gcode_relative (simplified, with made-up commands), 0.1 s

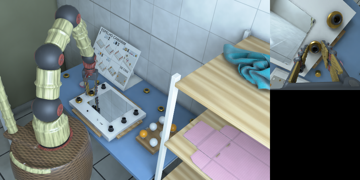R 544 95 55, 1 1 -100, -22 98 0, 42. Base. Camera -645 -665 1307, 70 27 -66, 40 -92 5

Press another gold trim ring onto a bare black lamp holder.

G91 G1 X0.0 Y0.0 Z0.0 A0.1 B0.0 C0.2 S53.7
